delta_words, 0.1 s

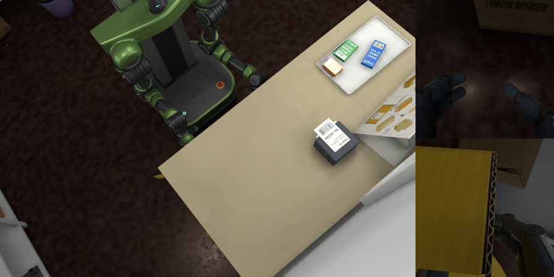R -308 1934 553, 60 54 -60, 57 -81 -16, 4, tips 0 -10 144, 12 13 146, -12 9 146. L 36 2092 832, 40 87 -29, -75 13 -64, 54, tips 0 36 145, 12 -35 147, -12 -35 147. Base. Camera 2334, -13 94 31, 99 14 0

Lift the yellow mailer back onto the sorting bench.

R left 26 down 4 near 3 tipnear 5 ccw 3 tipleft 11 close 4t500516493i500484493m500483492 L right 0 open 1t500500500i500500500m500500500
